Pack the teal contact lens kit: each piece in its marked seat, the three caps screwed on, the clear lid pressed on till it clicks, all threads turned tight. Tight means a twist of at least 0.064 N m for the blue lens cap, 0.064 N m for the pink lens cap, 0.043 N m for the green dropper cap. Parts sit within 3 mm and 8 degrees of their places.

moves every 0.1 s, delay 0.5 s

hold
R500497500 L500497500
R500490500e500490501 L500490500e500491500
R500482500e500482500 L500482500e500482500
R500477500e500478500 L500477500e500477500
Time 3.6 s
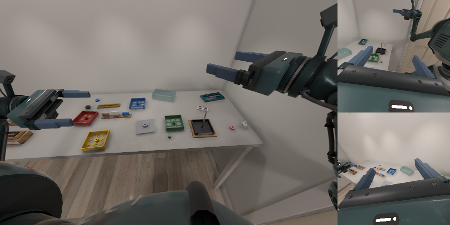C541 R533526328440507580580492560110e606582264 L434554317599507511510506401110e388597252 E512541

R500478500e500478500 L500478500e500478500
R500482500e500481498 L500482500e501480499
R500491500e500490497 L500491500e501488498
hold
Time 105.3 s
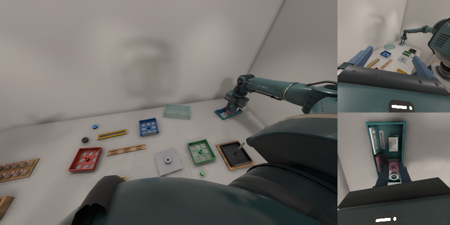C545 R594631378500600500559500420028e606552308 L394553262573507568568506427110e396595183 E475545

hold
R500501500500501500510
R500499500500501500506
hold
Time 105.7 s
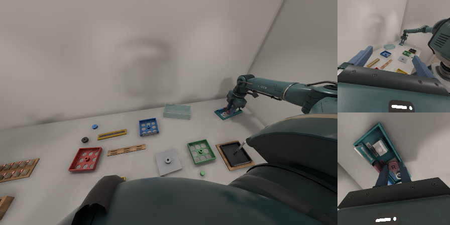C545 R594631379500600500511500401028e606552308 L394553262573507568568506427110e396595183 E475545

hold
hold
hold
hold
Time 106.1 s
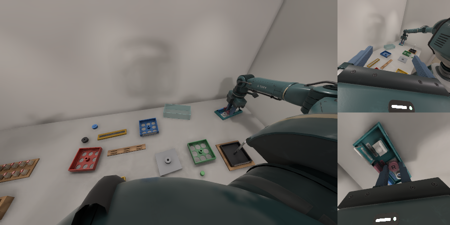C545 R594631378500600500510500400031e606552308 L394553262573507568568506427110e396595183 E475545

hold
R500491499
R499483498500498500500
R494479490501486498500
R489481481501474496500
R486485476502466495500
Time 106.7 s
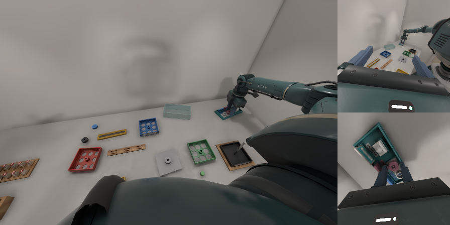C545 R594631378500600500509500400034e606552308 L394553262573507568568506427110e396595182 E475545

R484489474502462495500
R483493473503461495500
R483495473503461496500
R482496473504461497500
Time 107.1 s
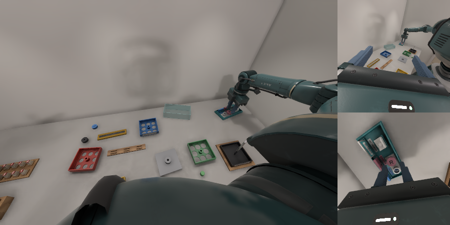C545 R592625375502600501522500403034e608550306 L394553262573507568568506427110e396595182 E475545

R481496473504461497500
R481497472505461497500
R481498473505461498500
R480498473505461500500e508491480
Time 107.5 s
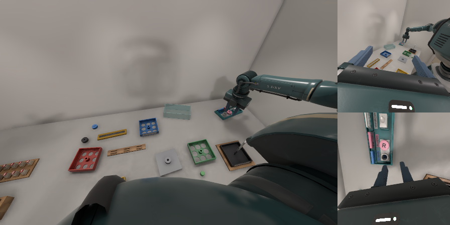C545 R585620364507599507570500429034e614544298 L394553262573507568568506427110e396595182 E475545

R479498473505461501500
R479499472505461501500
R479500471505461501500
R479500471505461503500
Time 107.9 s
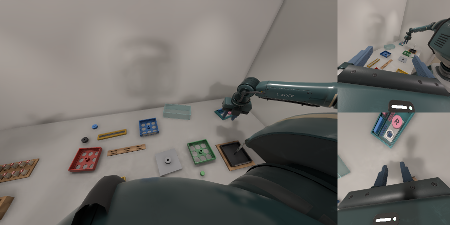C545 R577618353504598518598500478034e619539289 L394553262573507568568506427110e396595182 E475545

R479499471504461504500
R478500470504461504500
R478500469503461504500
R478501468503460505500
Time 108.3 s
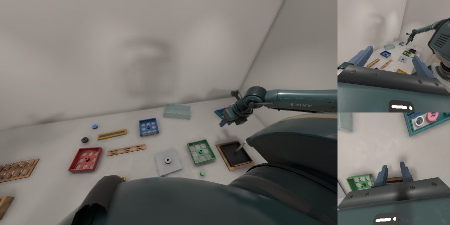C545 R568618341491597524594500535034e622534281 L394553262573507568568506427110e396595183 E475545

R479501468502460505500
R479501468501460505500e501503501
R479501467500460506500
R480502466500460506500
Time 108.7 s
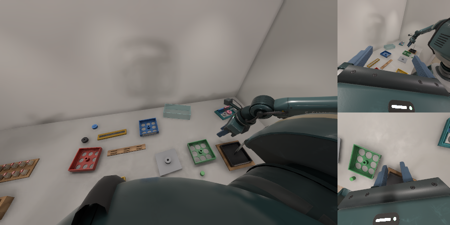C545 R559618329473594520560500580034e623529274 L394553262573507568568506427110e396595182 E475545

R481503466499460506500
R481503467498461505500
R483504469498464505500
R485506473498472503500
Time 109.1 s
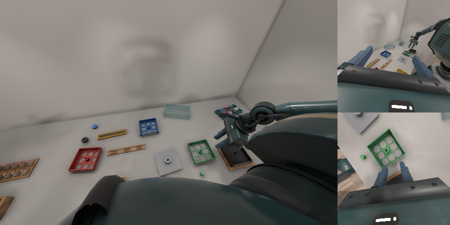C545 R550618315459591503508500600034e623527274 L394553262573507568568506427110e396595182 E475545

R486509477498482502500
R490510485499491501500
R494510492
R497506497
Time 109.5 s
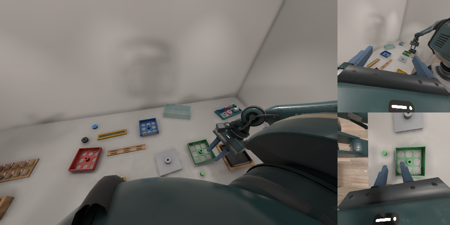C545 R542619301457587477453500588034e622532280 L394553262573507568568506427110e396595182 E475545

hold
hold
hold
hold
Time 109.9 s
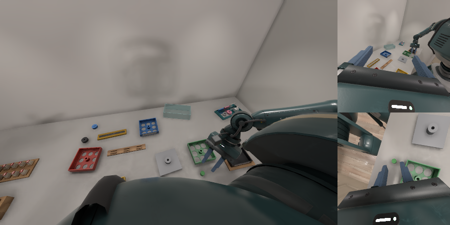C545 R537622293462586465433500575034e619538288 L394553262573507568568506427110e396595182 E475545

R499504499500500500497
R497509498
R495515496
R494519494
R494517494
R495512495
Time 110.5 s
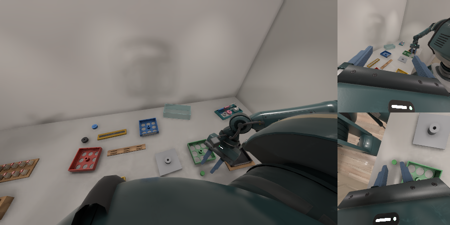C545 R536623292461586466434500575034e619539289 L394553262573507568568506427110e396595182 E475545

R496508497
R498505499
hold
R500500500
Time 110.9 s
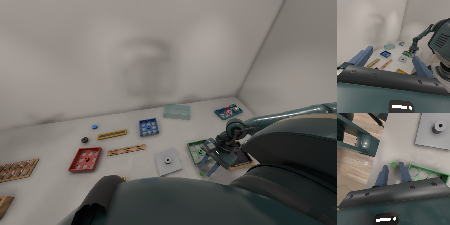C545 R534630290461586465434500575031e617543292 L394553262573507568568506427110e396595182 E475545

hold
hold
R500500500500500500479
hold
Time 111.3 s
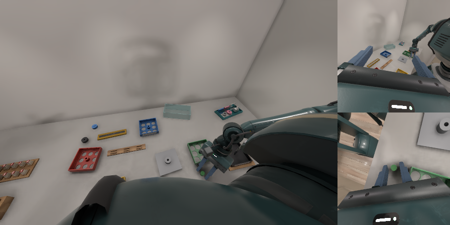C545 R533633289461586466434500575031e616546294 L394553262573507568568506427110e396595182 E475545

hold
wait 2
R500500500500500500493
hold
hold
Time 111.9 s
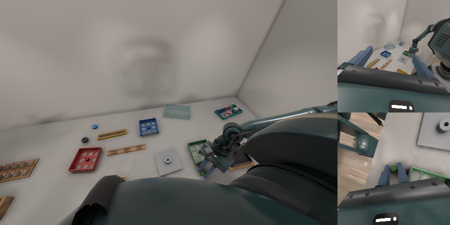C545 R533633289461586466434500575017e616546294 L394553262573507568568506427110e396595182 E475545

R500492500500500500504
R501483502500502500500
R507475515500513500500
R513473530500525500500
R515475542500533500500e513473468
R515480548500537500500e509481472
R514484551501539501500e506487477
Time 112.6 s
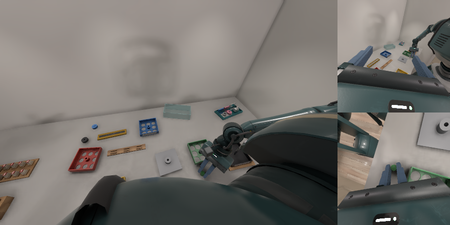C545 R533632289461586465434500575016e616545294 L394553262573507568568506427110e396595182 E475545

R514486553501540500500
R514487554500539500500
R515488554500539500500
R518489552500540500500
